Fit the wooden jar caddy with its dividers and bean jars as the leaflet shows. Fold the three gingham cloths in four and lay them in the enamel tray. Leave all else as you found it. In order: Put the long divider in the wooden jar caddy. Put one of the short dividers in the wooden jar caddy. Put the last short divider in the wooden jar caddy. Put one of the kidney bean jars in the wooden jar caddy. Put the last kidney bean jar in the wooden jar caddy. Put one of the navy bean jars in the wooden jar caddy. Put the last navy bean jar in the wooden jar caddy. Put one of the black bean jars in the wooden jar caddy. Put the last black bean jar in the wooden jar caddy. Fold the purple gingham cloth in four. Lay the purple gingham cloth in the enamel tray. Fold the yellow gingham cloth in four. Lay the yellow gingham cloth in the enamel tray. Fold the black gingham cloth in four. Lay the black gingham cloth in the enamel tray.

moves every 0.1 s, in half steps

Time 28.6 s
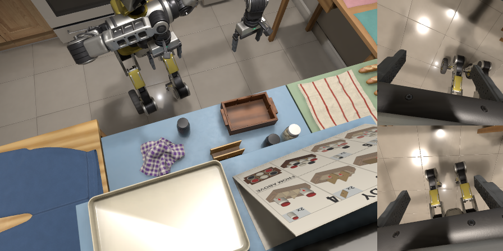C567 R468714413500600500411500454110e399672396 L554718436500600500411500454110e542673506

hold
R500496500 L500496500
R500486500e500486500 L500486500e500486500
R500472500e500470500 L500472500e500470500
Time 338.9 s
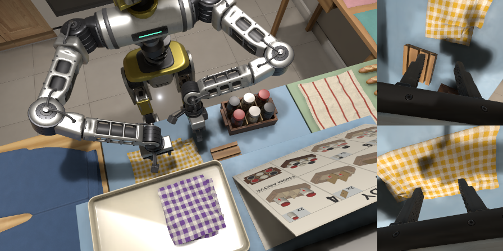C567 R462734315500600501404500472060e397649320 L499725333508595470473531591051e562659370

R500506500
R502516500
R502526500498498500500
R502534500
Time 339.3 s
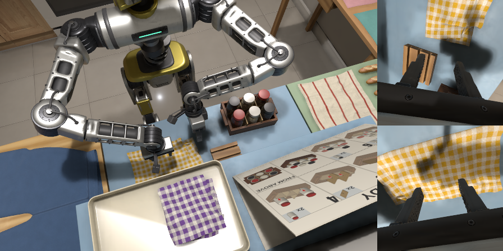C567 R463738316500600500404500472060e398651320 L499725333508595470473531591051e562659370

R502542500500498500500
R504546501500496500500
R504546501
R504544501500496500500
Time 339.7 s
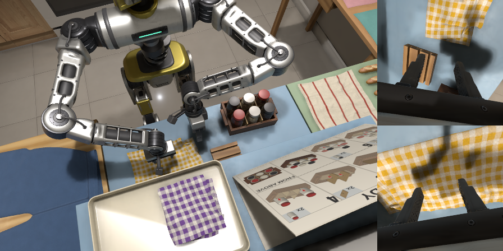C567 R463748316500600500405500469060e400657320 L499725333508595470473531591051e562659370

R502540500
R502538502500498500500
R504528501498498498500
R502518500
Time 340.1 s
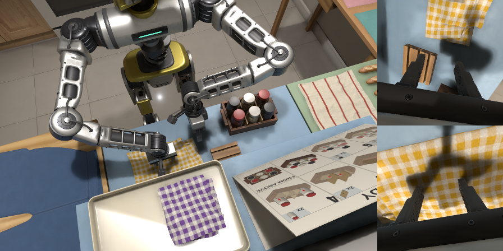C567 R464755316500600499405500468060e403662320 L499725333508595470473531591051e562659370

R500510500500500500500
hold
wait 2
R500500500
R500504500
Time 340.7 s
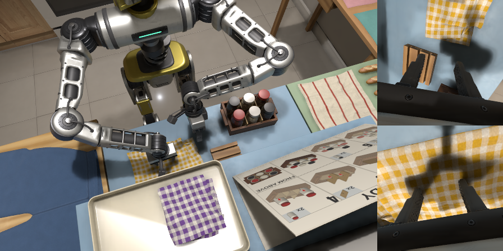C567 R464756316500600500405500468060e403663320 L499725333508595470473531591051e562659370

R500506500
R500506500500500500497
R500508500500500500492
R500508500500500500504
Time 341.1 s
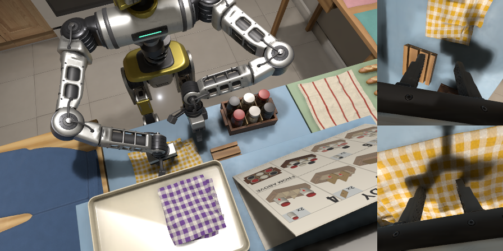C567 R464757316500600499405500468053e403663320 L499725333508595470473531591051e562659370

hold
hold
R498506500500500500492
hold
hold
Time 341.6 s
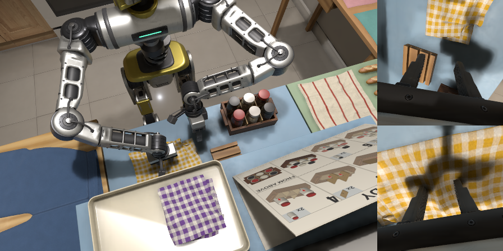C567 R464757316500600499405500468046e403663320 L499725333508595470473531591051e562659370

hold
R500506500500500500493
hold
hold
hold
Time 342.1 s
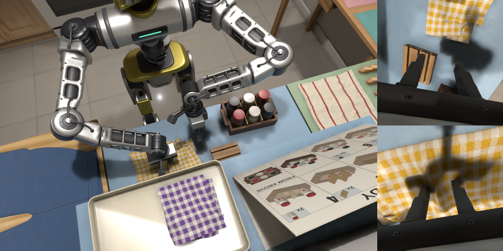C567 R464757316501600499405500468039e403663320 L499725333508595470473531591051e562659370

R498508500500500500493
hold
hold
R498506500
R498506500500500502492
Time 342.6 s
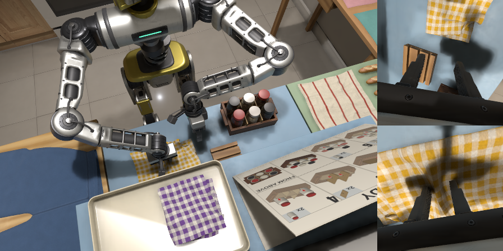C567 R464757316501600499405500468025e403663320 L499725333508595470473531591051e562659370

hold
hold
R498508502
R498508502502500500493
hold
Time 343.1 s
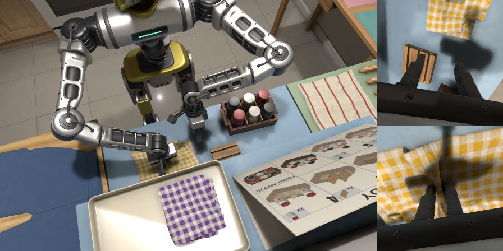C567 R464757316500600499405500468018e403663320 L499725333508595470473531591051e562659370

R498506500500500500500
hold
R498508500500500500493
hold
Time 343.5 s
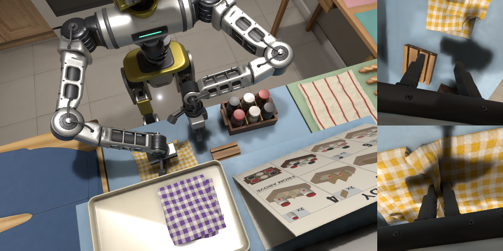C567 R464757316501600499405500468012e403663320 L499725333508595470473531591051e562659370

hold
R498506502
R498506502500500500494
R498508500500500500494
R498508502
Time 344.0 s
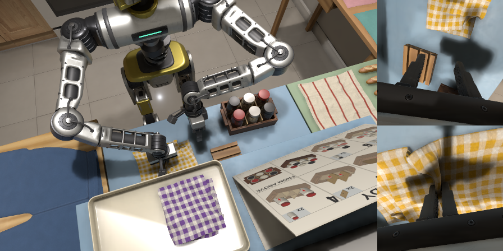C567 R464756316501600499405500468008e403663320 L499725333508595470473531591051e562659370

hold
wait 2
R500502500
R498504502
hold
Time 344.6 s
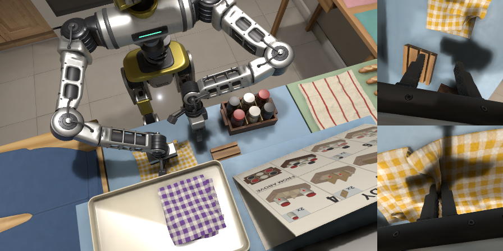C567 R464756316501600499405500468007e403663320 L499725333508595470473531591051e562659370

R498504502
R498502502
R498498502
R498492500
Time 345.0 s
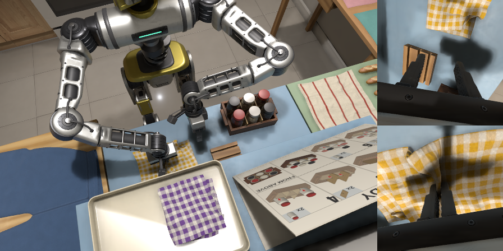C567 R464756316501600499405500468006e403663320 L499725333508595470473531591051e562659370

R498486500502500500490
R500482500
R500484500
R500490500
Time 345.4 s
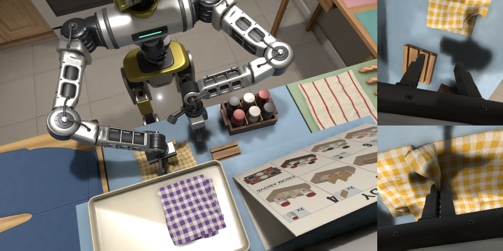C567 R464752316501600500405500468004e402661320 L499725333508595470473531591051e562659370

hold
hold
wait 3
R500496500
R500490500
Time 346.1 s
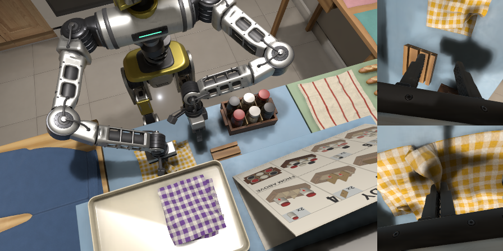C567 R464751316500600500405500468004e402660320 L499725333508595470473531591051e562659370

R500482500
R500478500500500502500
R500474500
R502472500
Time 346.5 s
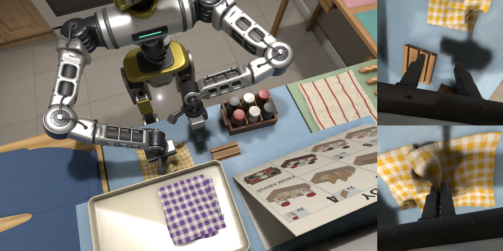C567 R464746316500600500405500467004e401657320 L499725333508595470473531591051e562659370

R502474500
R500476500
R500482500
R500488502
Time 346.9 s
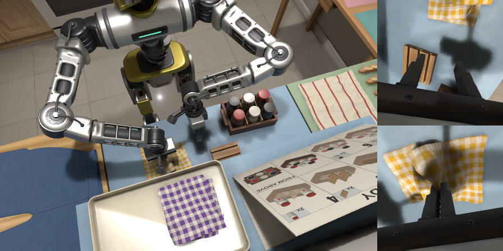C567 R464742316500600500405500467004e400654319 L499725333508595470473531591051e562659370

hold
R500498500
hold
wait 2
R500490500
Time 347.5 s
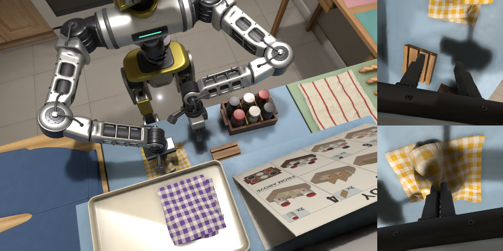C567 R464741316500600500405500468004e400654319 L499725333508595470473531591051e562659370

R500478500
R498464498
R498454500
R498446500
